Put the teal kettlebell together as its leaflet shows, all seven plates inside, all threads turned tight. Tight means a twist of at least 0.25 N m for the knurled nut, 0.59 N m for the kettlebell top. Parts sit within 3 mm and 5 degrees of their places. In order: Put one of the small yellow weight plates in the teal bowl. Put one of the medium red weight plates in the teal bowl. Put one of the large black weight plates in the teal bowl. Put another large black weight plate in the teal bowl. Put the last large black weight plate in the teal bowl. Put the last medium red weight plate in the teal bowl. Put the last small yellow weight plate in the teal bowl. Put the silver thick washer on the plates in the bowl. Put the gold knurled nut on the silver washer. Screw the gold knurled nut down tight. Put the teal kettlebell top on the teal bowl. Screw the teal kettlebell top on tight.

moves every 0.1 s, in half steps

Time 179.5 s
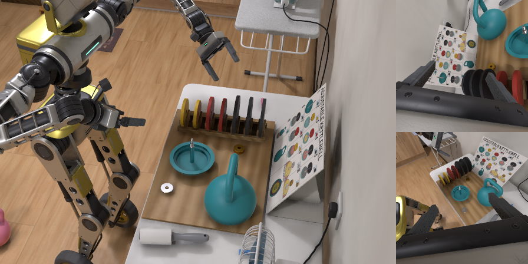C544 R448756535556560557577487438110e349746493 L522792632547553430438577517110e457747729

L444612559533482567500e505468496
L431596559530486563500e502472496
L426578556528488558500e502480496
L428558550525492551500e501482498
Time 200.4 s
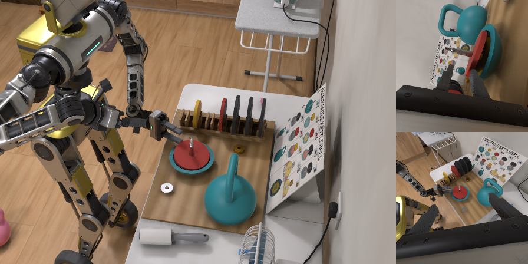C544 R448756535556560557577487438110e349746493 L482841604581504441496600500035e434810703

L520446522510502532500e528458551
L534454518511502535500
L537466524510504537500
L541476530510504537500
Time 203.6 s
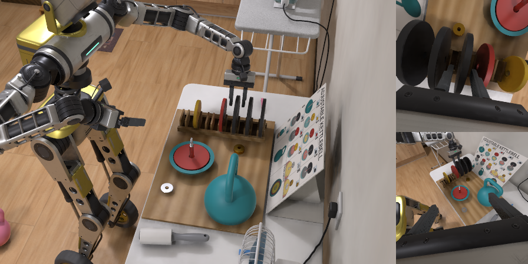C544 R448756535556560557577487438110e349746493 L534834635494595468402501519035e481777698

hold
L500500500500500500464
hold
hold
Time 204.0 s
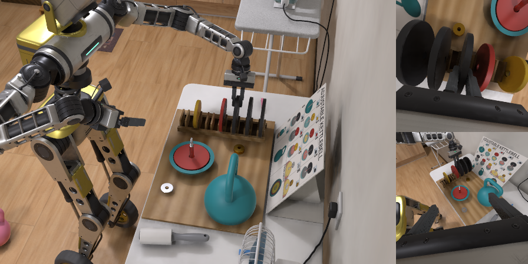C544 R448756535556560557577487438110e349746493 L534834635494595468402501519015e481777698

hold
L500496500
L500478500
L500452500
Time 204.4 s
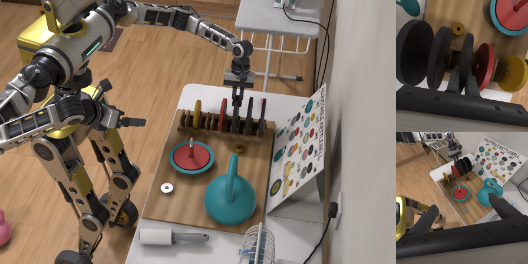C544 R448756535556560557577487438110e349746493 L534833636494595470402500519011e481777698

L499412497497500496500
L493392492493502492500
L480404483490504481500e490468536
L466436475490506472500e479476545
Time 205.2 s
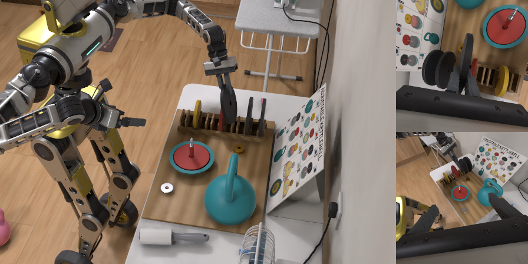C544 R448756535556560557577487438110e349746493 L523813627526588459410537523012e475769712

L457490470488508467500
L457492470488506467500
L459494470486506466500
L458496469486506466500
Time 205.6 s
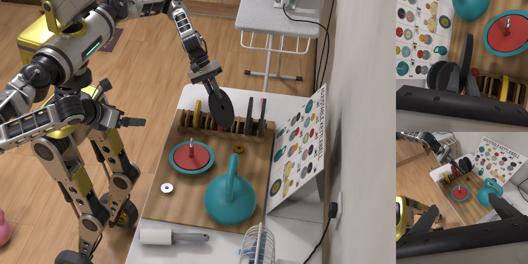C544 R448756535556560557577487438110e349746493 L514814620544575451423560522012e470770716

L458500469486506466500
L457502466486504466500
L459504467487504464500
L460504465486502463500
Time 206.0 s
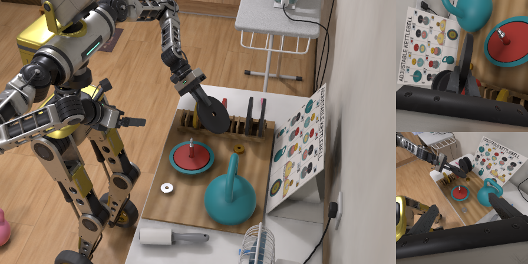C544 R448756535556560557577487438110e349746493 L505816613560558445441579518012e466778715

L460506465486502463500
L460508465486500461500
L461508466486500461500
L461508466486500461500
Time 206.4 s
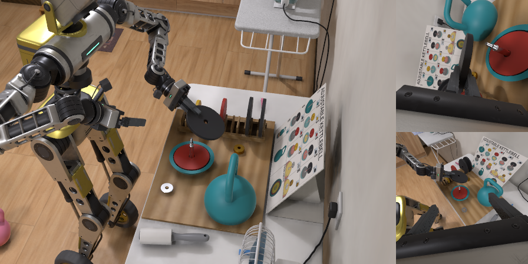C544 R448756535556560557577487438110e349746493 L497820605572536441463592510012e457794711

L461508466488498462500
L462508464488498462500
L462506464487498459500e457548462
L464506465488498462500
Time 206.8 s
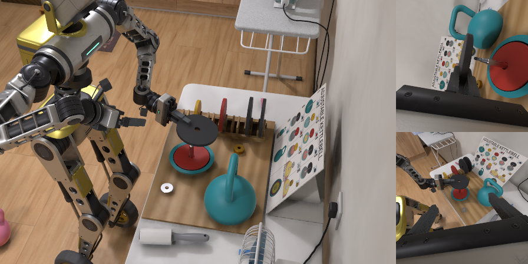C544 R448756535556560557577487438110e349746493 L489824598580511441488599503012e446807703

L470504471490498468500
L480500478492498476500
L489494490495500484500
L496490498
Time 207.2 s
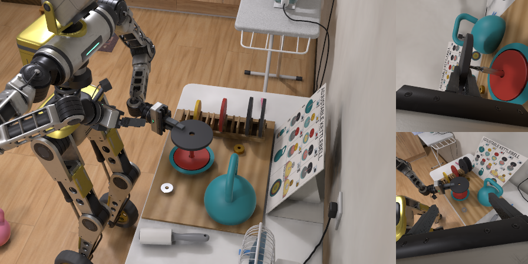C544 R448756535556560557577487438110e349746493 L485826594581500441500600500012e442812697

hold
hold
L499504502
L496518503
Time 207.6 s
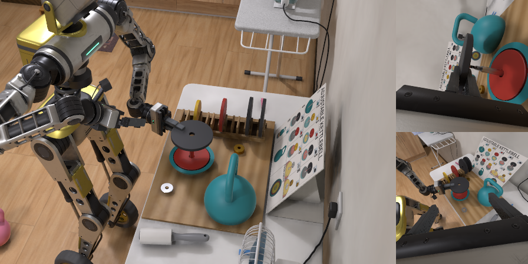C544 R448756535556560557577487438110e349746493 L485828594581500441500600500012e442812697

L496528503
L497528501
L500530500
L500530500
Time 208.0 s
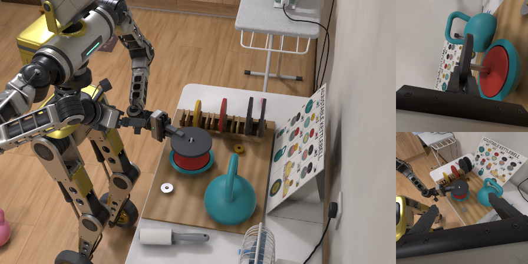C544 R448756535556560557577487438110e349746493 L484836594581500441500600500012e441813695

L500530500
L500530500
L500528500
L499526502497498494515
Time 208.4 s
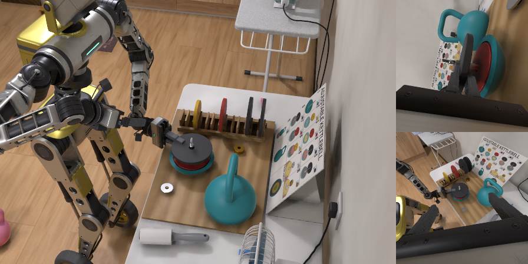C544 R448756535556560557577487438110e349746493 L485845594581500441500600500012e440814692

L498512499
hold
L500496500
hold
hold
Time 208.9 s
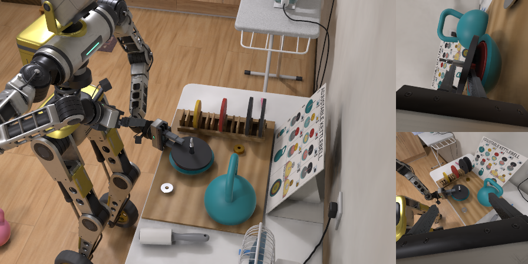C544 R448756535556560557577487438110e349746493 L484846594581498442502600499028e440815691

L491498525
L483496550498500499507
L478486568500502504500
L479470570503502511500
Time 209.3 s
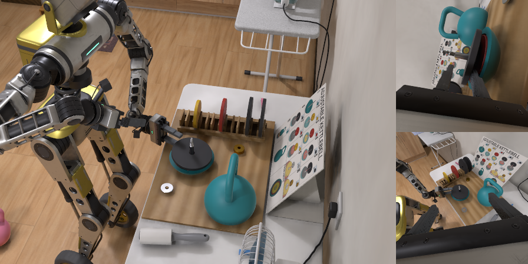C544 R448756535556560557577487438110e349746493 L482845602581499441500600499037e440811699

L496448550505500521500e516450569
L519440524508500531500e528450553
L537448515510502537500e537452542
L545460517512502538500e545448535
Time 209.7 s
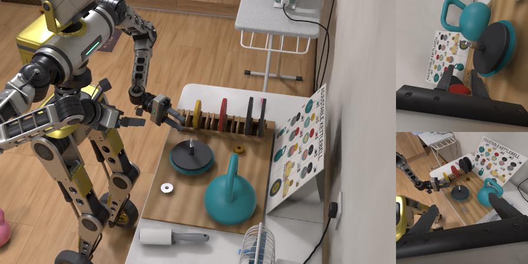C544 R448756535556560557577487438110e349746493 L485833610578520441479598505035e445800711

L550468522513502536500e552442530
L552472525510500537500e557436525
L556478527512500538500
L558480528512500538500
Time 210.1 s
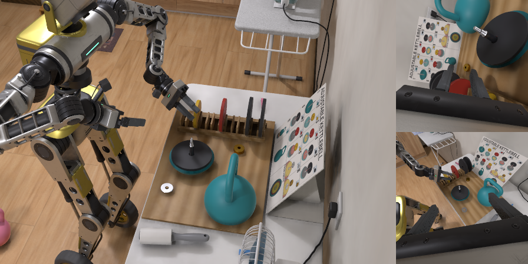C544 R448756535556560557577487438110e349746493 L497826615569546444453587513035e457786717

L559482529512500538500
L559484529512500538500
L559484529512498538500
L559486529512496538500
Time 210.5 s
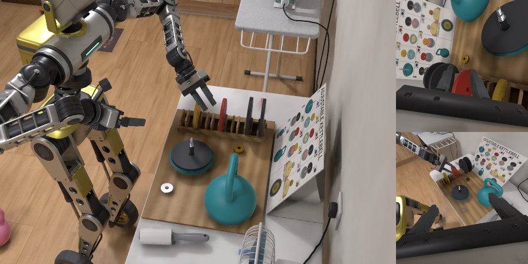C544 R448756535556560557577487438110e349746493 L510822622553568449431570520035e466772719

L562488528511496540500
L562490528511496540500
L563492526510498537500
L563494526510498537500
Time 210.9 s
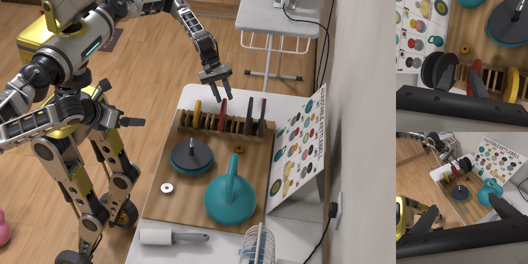C544 R448756535556560557577487438110e349746493 L525820628533584457414546523035e472768715

L563494526510496537500
L564496525512494538500
L564500525512494538500
L564502525511494535500
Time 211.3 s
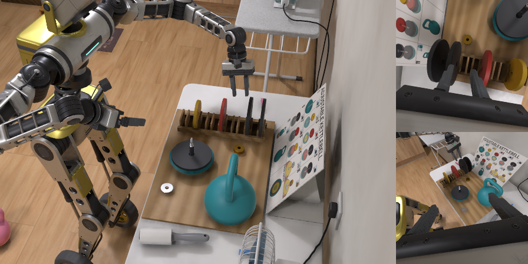C544 R448756535556560557577487438110e349746493 L539819634508593464404517522035e482769703

L554504522507494529500
L539504516507494522500
L519502510
hold
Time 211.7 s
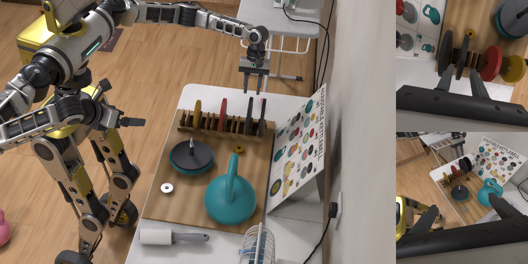C544 R448756535556560557577487438110e349746493 L547819637494595468402500520035e488769691

hold
L502502501500500500500
L502502501
hold
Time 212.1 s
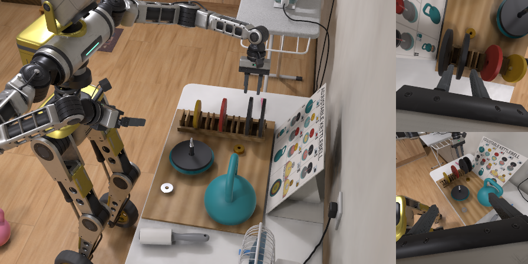C544 R448756535556560557577487438110e349746493 L547820637494595469402500520035e488769690

L500502500
L498516495
L498532490
L498544487
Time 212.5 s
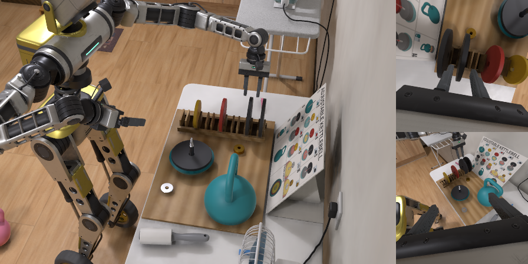C544 R448756535556560557577487438110e349746493 L547823636494595468402500520035e488770690

L497550485
L497546485
L498536487
L498520495
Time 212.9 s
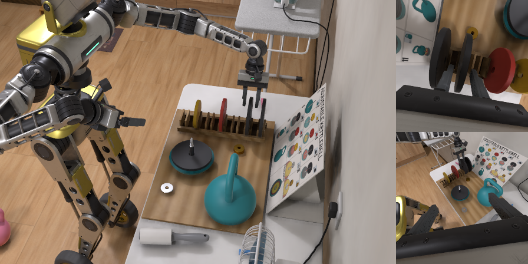C544 R448756535556560557577487438110e349746493 L547833633494595469402500519035e488774686

hold
hold
L500500500503500499464
hold
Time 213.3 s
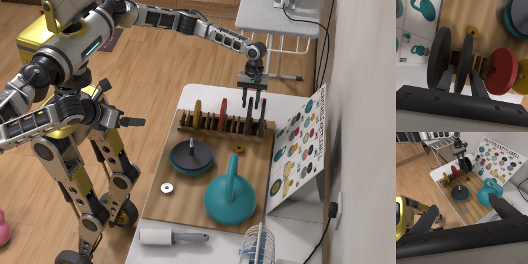C544 R448756535556560557577487438110e349746493 L546834633494595469402500519021e488774686

L501498498500500500500
hold
L500496500
L500476500
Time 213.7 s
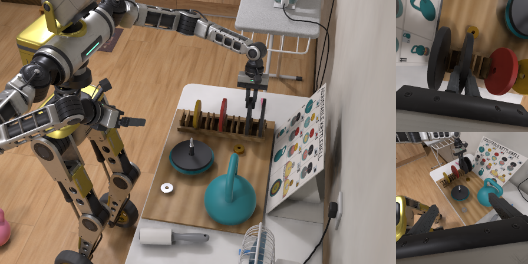C544 R448756535556560557577487438110e349746493 L546834633494595470402500519012e488774686

L498450499
L497412496496500498500
L491392491495502493500e499462531
L476404485491504482500e488468553
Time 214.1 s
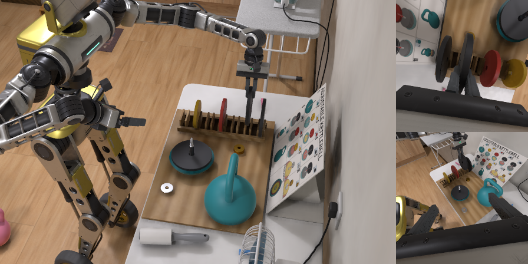C544 R448756535556560557577487438110e349746493 L545818632498595470402504520011e488770690

L459438479488504471500
L449468476485506467500
L447480472485508467500
L448486470487508468500
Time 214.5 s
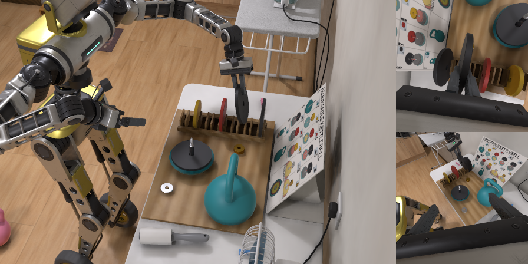C544 R448756535556560557577487438110e349746493 L535813626520590462407530523012e481768704

L448488470488508467500
L449490473486506466500
L449492473486506466500
L447494472486506466500
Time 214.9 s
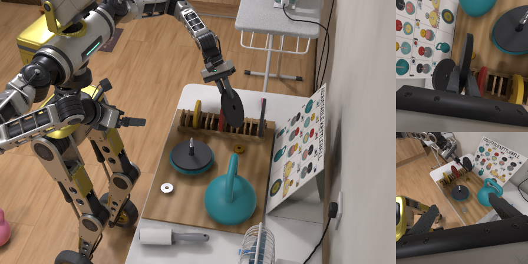C544 R448756535556560557577487438110e349746493 L524813620540579454419554523012e475769712

L446496469486506466500
L448500470486506466500
L449502469486506466500
L449504469487504464500
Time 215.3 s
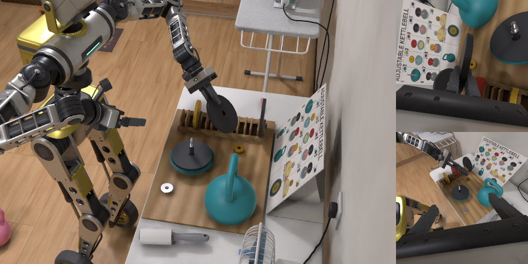C544 R448756535556560557577487438110e349746493 L513815614556563447436574520012e470774714

L449506469486502463500
L449508469486502463500
L449508469488502462500
L451506468488500462500
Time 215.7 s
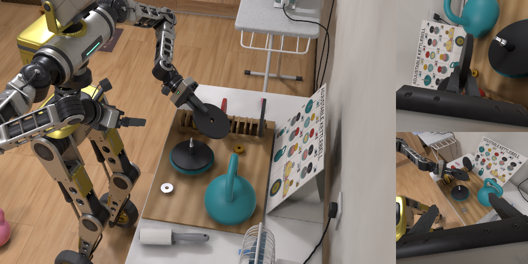C544 R448756535556560557577487438110e349746493 L502819607570542442457589513012e464787711

L451508468486500461500
L451508468486500461500
L452508466486498461500
L454506467486498461500e455552461
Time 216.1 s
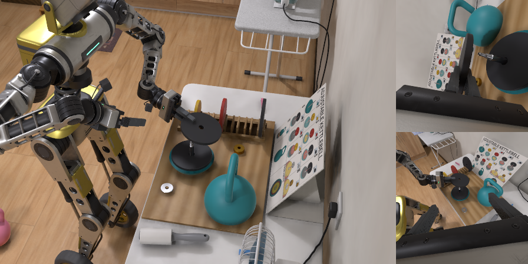C544 R448756535556560557577487438110e349746493 L492823599579517441482598504012e452802705

L456506468488498462500e464544461
L462504473490498468500
L472500481491500475500
L485494490493500483500
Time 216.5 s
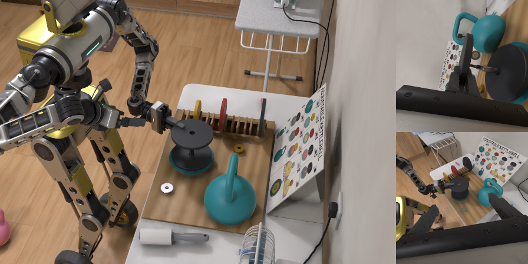C544 R448756535556560557577487438110e349746493 L485826594581500441499600499012e446810697

hold
hold
hold
L502504501497500494500
L502520501
